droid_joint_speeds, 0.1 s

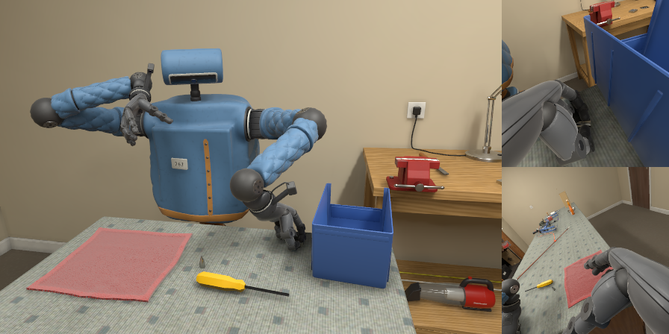R joints 110 29 -60 142 -113 101 -21, 385 -12 256, 32 77 -54, 88 -46 -14, 96, tips 17 -13 122, 29 106 123, 6 107 125, -18 107 121. L joints 111 37 -121 71 -78 110 33, 527 418 -1, 16 42 -89, 99 -9 14, 0, tips 17 -33 107, 25 -55 108, 6 -44 64, -14 -43 57. Torso joints 329. Camera 1292 489 452, -92 -22 -31, -22 97 -3

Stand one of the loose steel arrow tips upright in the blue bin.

[0.00, 0.00, 0.00, 0.00, 0.00, 0.00, 0.00, 0.00, 0.000, 0.000, 0.000, 0.000, 0.000, 0.000, 0.000, 0.000, 0.000, 0.000, 0.000, 0.000, 0.05, 0.01, 0.01, 0.02, 0.01, 0.06, 0.00, 1.00, 0.000, 0.000, 0.000, 0.000, 0.000, 0.000, 0.000, 0.000, 0.000, 0.000, 0.000, 0.000, 0.000]
